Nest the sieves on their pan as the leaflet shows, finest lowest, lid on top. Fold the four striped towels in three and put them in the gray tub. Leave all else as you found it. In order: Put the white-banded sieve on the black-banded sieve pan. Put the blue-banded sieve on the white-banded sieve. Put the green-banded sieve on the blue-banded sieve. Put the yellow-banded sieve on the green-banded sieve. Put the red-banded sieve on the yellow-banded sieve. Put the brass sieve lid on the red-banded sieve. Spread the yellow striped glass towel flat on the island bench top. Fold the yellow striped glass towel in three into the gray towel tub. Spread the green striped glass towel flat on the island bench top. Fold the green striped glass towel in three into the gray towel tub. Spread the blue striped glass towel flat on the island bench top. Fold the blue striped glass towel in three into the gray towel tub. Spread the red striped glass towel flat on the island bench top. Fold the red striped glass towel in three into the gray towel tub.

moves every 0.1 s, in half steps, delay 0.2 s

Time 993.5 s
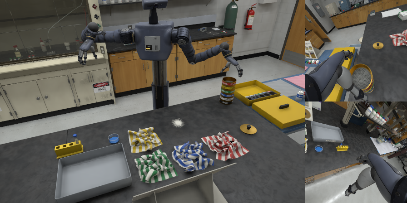C532 R387610575500600500452500412096t515488623i521606624m504606625r487607622l472604602e360590662 L643660602481595476424501565096t515525616i521382617m504381618r487381614l472385594e583654677

Lt500493504m500508505l499506505
Lr500506503l499504503
Ll500504503
hold
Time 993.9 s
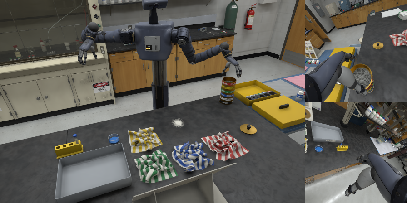C532 R387610575500600500452500412096t515488623i521606624m504606625r487607622l472604602e360590662 L643660602481595476424501565096t515514622i521393624m504392625r487390620l472391599e583654677

L500498496t500490502i500510502m500505500r500506500l501506503
L501498486t500483502i500517502m500512500r500513500l501510505
L500498472502502500500r500513500
L502496448504504498500t499489500i501510500m500511500r500513500
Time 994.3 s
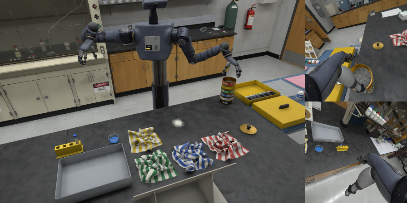C532 R387610575500600500452500412096t515488623i521606624m504606625r487607622l472604602e360590662 L643660602481595476424501565096t516511623i521396625m504395626r487394621l472396603e583654677

L501492428504506496500t499491500i501509500m500512500r500513500l500508503
L502492418506506494500t500491500i500509500m500512500r500512500l500513503
L502492414506506494500t500497500i500503500m500506500r500505500
L502492414506506496500t500498500i500503500m500505500r500503500
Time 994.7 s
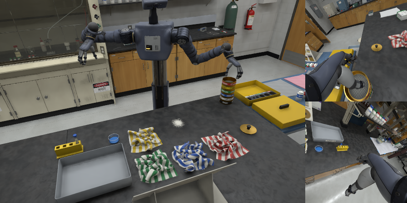C532 R387610575500600500452500412096t515488623i521606624m504606625r487607622l472604602e360590662 L643659591482596478426501567067t515493625i521414626m504410626r487411621l472406607e590653671

L502494416506506496500t500498500
L502498416504506494500
L504504416504506494500t500498499i500502499
L506516418504504494500t501490499i500506499m500504499
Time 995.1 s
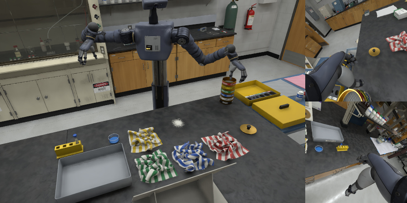C532 R387610575500600500452500412096t515488623i521606624m504606625r487607622l472604602e360590662 L643658572484597484429499570055t515488625i521419626m504418626r487418621l472417609e603651659

L508526420505504492500t500500499i500499500m500501500
L510532423505504492500t500502500i500498500
L510534425504504494500
L510534425504504494500m500499500
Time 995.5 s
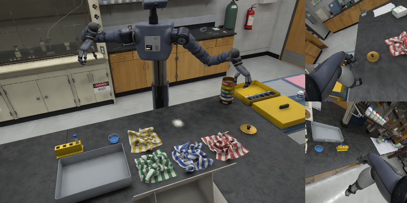C532 R387610575500600500452500412096t515488623i521606624m504606625r487607622l472604602e360590662 L644661554487599489432499573045t516482624i521423625m504421625r487419621l472417609e611648646

L510536425505504492500
L512536423503504492500
L510536423502504494500
L510536423504504494500
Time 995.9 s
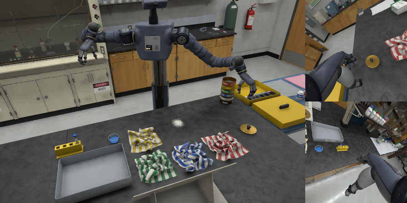C532 R387610575500600500452500412096t515488623i521606624m504606625r487607622l472604602e360590662 L647669537492599494434499575052t515487624i521420625m504420625r487419621l472417609e615645633

L510536425505504492500
L509540426503504492500
L507548432502504494500
L504562452
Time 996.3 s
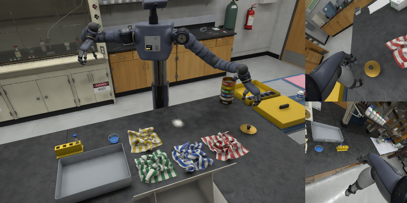C532 R387610575500600500452500412096t515488623i521606624m504606625r487607622l472604602e360590662 L649677520497600498436499577052t515487624i521420625m504420625r487419621l472417609e616641617

L500576474
L499582490
L498576498
L498556500500500498500
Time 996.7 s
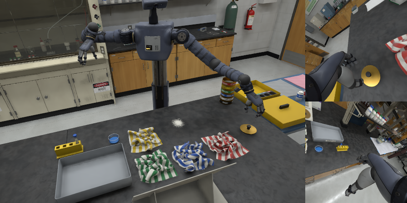C532 R387610575500600500452500412096t515488623i521606624m504606625r487607622l472604602e360590662 L651690510499600500438499578052t515487624i521420625m504420625r487419621l472417609e612641605

L498536500
hold
hold
L500500500
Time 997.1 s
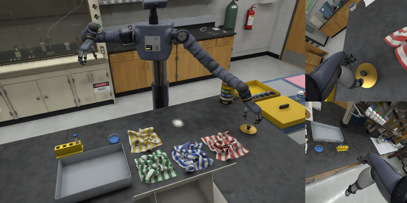C532 R387610575500600500452500412096t515488623i521606624m504606625r487607622l472604602e360590662 L651703509500600500438500578052t515487624i521420625m504420625r487419621l472417609e608644603

hold
hold
L498506500
L498512500
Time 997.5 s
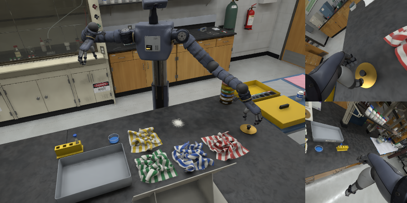C532 R387610575500600500452500412096t515488623i521606624m504606625r487607622l472604602e360590662 L651703509500600500438500578052t515487624i521420625m504420625r487419621l472417609e608644603

L500524500
L500532502
L498536502
L498536500
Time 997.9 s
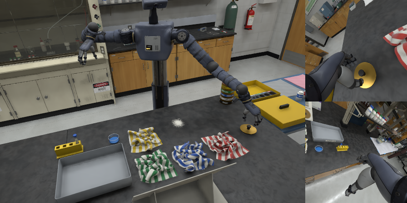C532 R387610575500600500452500412096t515488623i521606624m504606625r487607622l472604602e360590662 L651706509500600500438500578052t515487624i521420625m504420625r487419621l472417609e607645602

L500528500498500500500
L500516500
hold
hold
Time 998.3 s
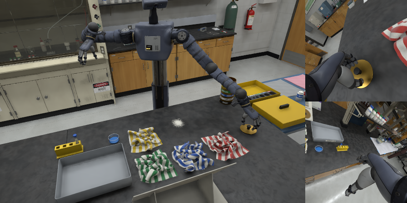C532 R387610575500600500452500412096t515488623i521606624m504606625r487607622l472604602e360590662 L650714509500600500438500578052t515487624i521420625m504420625r487419621l472417609e604646600

L500500500
hold
Lt500496500i500504500m500504500r500504500l500504500
Lt500495500i500505500m500505500r500505500
Lt500495500i500505500m500505500r500505500l500504500
Lt500496500i500505500m500505500r500505500l500504500
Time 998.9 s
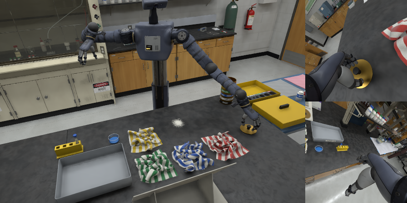C532 R387610575500600500452500412096t515488623i521606624m504606625r487607622l472604602e360590662 L650715509500600499438500578051t515486624i521421625m504420625r487419621l472418609e604646600

Lt500496500i500505500m500505500r500505500l500504500
Lt500496500i500505500m500505500r500505500l500504500
Lt500496500i500504500m500505500r500504500l500504500
Lt500496500i500504500m500505500r500504500l500505500
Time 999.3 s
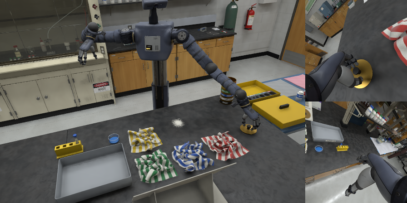C532 R387610575500600500452500412096t515488623i521606624m504606625r487607622l472604602e360590662 L650715509500600499438500578038t515480624i521427625m504427625r487426621l472424609e604646600

Lt500496500i500504500m500505500r500504500l500505500
Lt500496500i500504500m500505500r500504500l500505500
Lt500496500i500504500m500505500r500504500l500505500
Lt500496500i500504500m500506500r500504500l500505500
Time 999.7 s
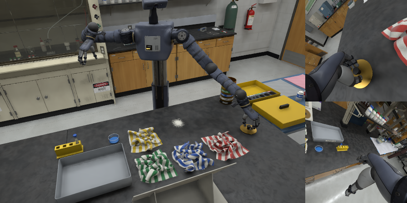C532 R387610575500600500452500412096t515488623i521606624m504606625r487607622l472604602e360590662 L650715509500600499438500578028t515476624i521433625m504433625r488431621l472429609e604646600

Lt500495500i500505500m500506500r500504500l500506500
Lt499500500i500505500m500501499r500504500l500506500
Li500505500r500504500l501506500
Lt500493498i500502499m500504498r500508500l501506500
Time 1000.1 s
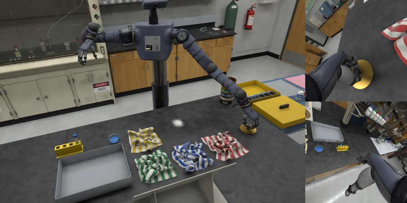C532 R387610575500600500452500412096t515488623i521606624m504606625r487607622l472604602e360590662 L650715509500600499438500578019t516472625i521438625m504438626r488436621l472436609e604646600

Lt502481495i499506498m500507498
Lt503473491i499510496m500509498
Lt502481494i499508497m500507498
Li500509497m501509497r500501500
